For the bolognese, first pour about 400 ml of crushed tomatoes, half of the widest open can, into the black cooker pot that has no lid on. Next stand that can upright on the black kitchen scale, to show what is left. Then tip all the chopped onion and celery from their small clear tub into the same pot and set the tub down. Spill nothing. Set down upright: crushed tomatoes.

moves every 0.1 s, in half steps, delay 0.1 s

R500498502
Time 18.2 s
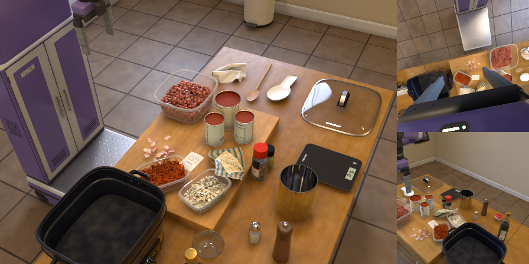C544 R418697559500600500548500588110e499652568

R500500502
R498506502e500508500
R498514502e498516500
R500522500e500526500
R500530500e500532500
R500538502e500540500
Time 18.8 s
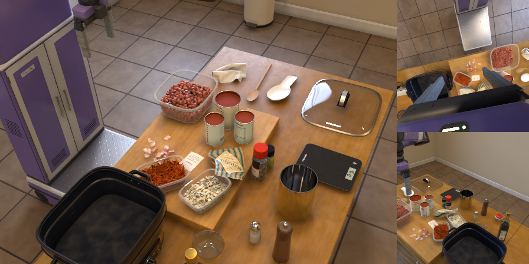C544 R418702559500600500548500588110e499657568

R498544502e500546500
R498550502e500550500
R500550502e500550500
R500546500e500546500
R500542500e500542500
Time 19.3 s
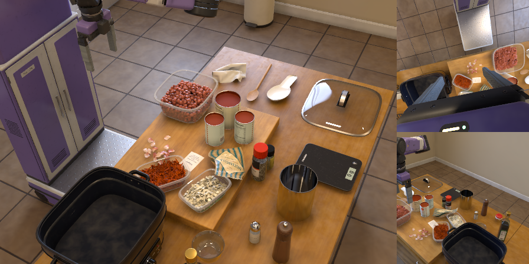C544 R418715559500600500548500588110e499671568

R500534502e500536500
R500526502e498532500
R498534502e500536500
R498540502e500540500
R500540500e500542500
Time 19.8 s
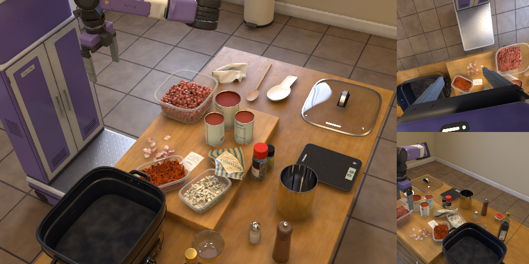C544 R417726559500600500548500588110e499681568

R500534500e500538500
R500532502e498536500
R500538502e498540500
R498538502e500540500
R498538502e500540500
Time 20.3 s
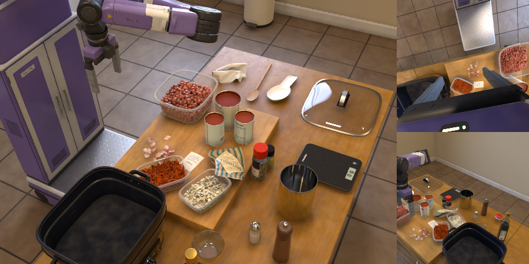C544 R418737559500600500548500588110e499692568

R500540500e500542500
R500538500e500540500
R500538502e500538502
R500542502e500542502
R500540500e500544500
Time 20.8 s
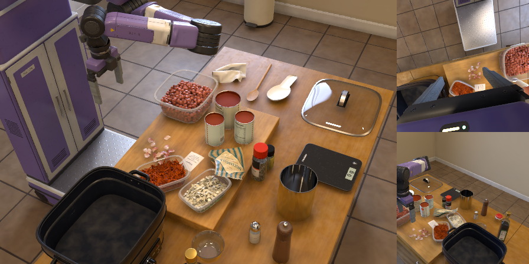C544 R418748559500600500548500588110e499704569

R498540500e500542500
R498540502e500542500
R500542502e500544500
R500540502e500544500
R500540502e500542500
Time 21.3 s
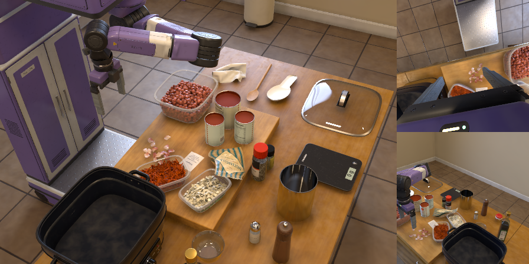C544 R417760559500600500548500588110e499716568

R500536500e500540500
R500530500e498534500
R498522502e498528500
R498514502e500518500
hold
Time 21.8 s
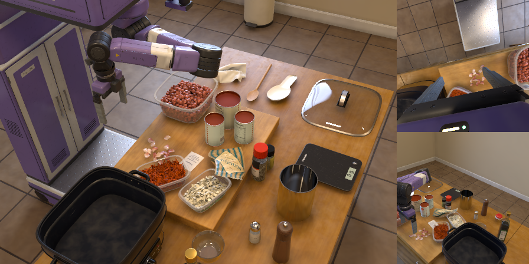C544 R417769559500600500548500588110e499724568

hold
R512502504500496502500e519488523
R527502506501490504500e538478548
R549502509503484506500e561472581
R569506512503478510500e572494605
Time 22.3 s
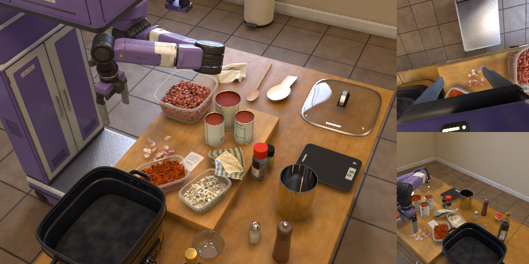C544 R422770560498600501543500590110e506720579

R586506518504472513500e576528620
R594506521504470515500e571554629
R598508522504468515500e560556637
R598508522504468513500e546526648
R597508526502470512500e530522647
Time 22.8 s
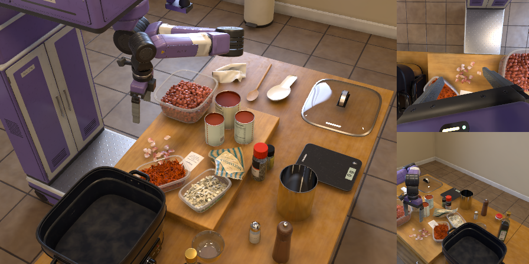C544 R447772564484599502517501599110e524730616

R597508530500470512500e517542640
R594506533500470514500e504550632
R594506535500470514500e492534628
R592506539500470512500e484524619
R589506543498470512500
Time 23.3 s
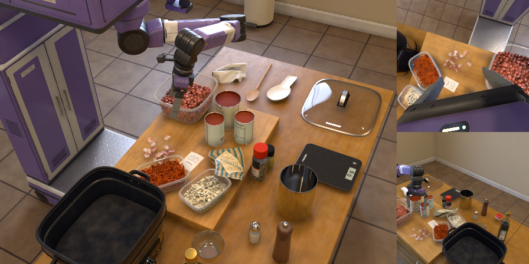C544 R474775573470595495487501599110e524740653

R589508545496470512500
R588506548496472512500
R586508552496472512500e461512594
R581512554496470512500e457500593
R579514557494470511500e454500585
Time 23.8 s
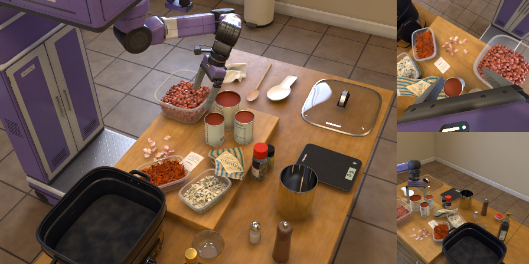C544 R496777586462591484463501593110e516748675

R579516557492470511500e454512572
R578518561493468509500
R574520561495468509500
R565522555495472509500
R554520548495476509500
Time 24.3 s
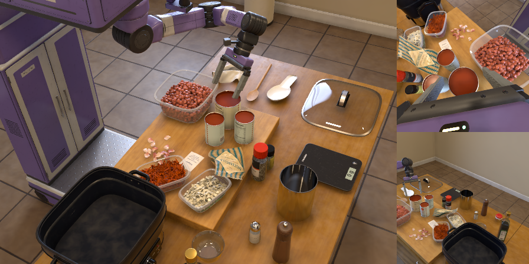C544 R518782602459585466437501577110e504753694

R539512536495482505500
R525506522498490502500
R511502508500496500500
R502500500500498500500
hold
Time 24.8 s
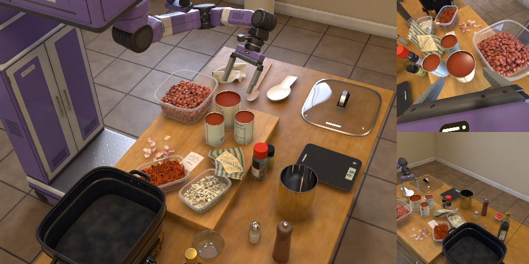C544 R528786611460581457426500568110e498757698

hold
hold
R498498500
R496496499
hold
hold
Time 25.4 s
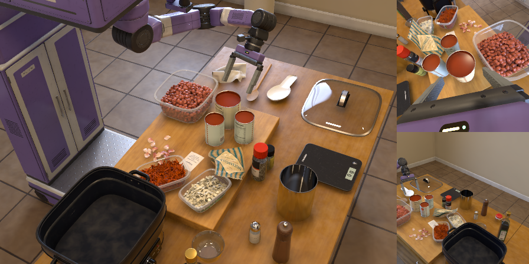C544 R528786611460581456426500567110e498757699

R498496498
hold
hold
R495506493
R489516488
R483532479
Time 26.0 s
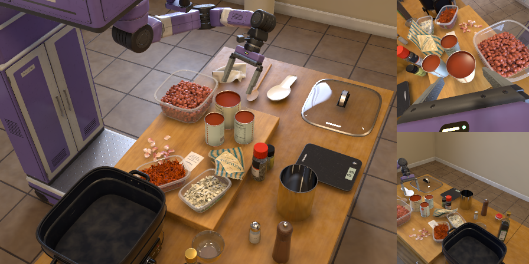C544 R527787610460581456426500567110e498758698

R478544473
R474550470
R474552470
R474550470
R474546472
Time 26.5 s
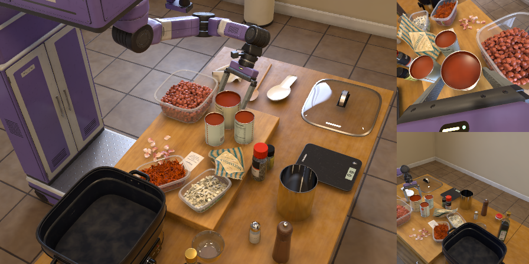C544 R520802602460581456426500568110e496768696

R479538477
R484528484
R486522488
R489516488
R493508493
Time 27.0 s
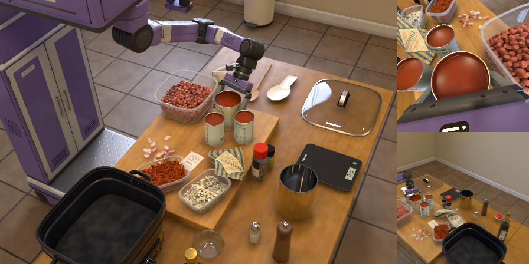C544 R516810597460581456426500567110e495773695

hold
hold
R500496500500500500460
R500496500500500500460
R498498500500500500460
R498498500500500500460
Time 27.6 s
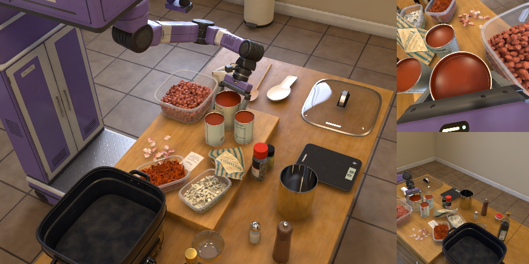C544 R516810597460581456426500567101e495773695

R498498500500500500490
R498498500500500500490
R498498500500500500490
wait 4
R498488500
R498472500
R498448498
R498426498
R500402498
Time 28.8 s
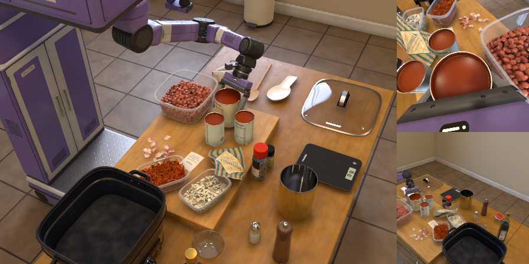C544 R516803597460581457426500567101e497768695

R497390494
R488390482
R482398471500502500500
R472420456
R464442440500502500500
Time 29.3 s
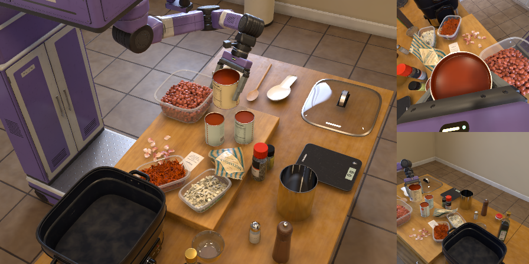C544 R513776592460581457427500568101e506752691

R456458425500504500500
R447466414498506500500
R446470410498504500500e542490427
R446470410500504500500e544500413
R446472410500504500500e541492411
